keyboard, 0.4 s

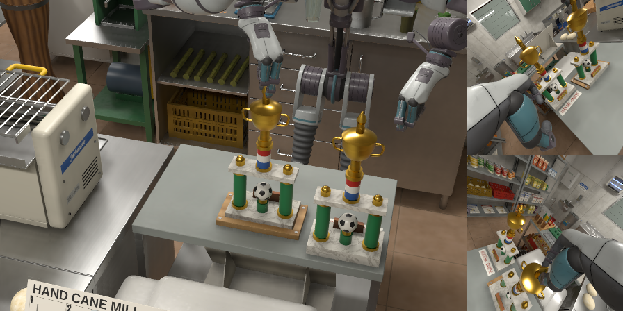R 84 852 1469, -1 100 -2, 26 -2 -97, 4, tips 20 40 153, 24 74 155, 9 56 79. L 463 990 1514, 0 100 0, 58 0 81, 28, tips 24 -24 134, 25 -92 135, 9 -54 93. Base. Camera 1273, 0 58 81, 100 0 0

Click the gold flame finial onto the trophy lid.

R> r15 s1 x4
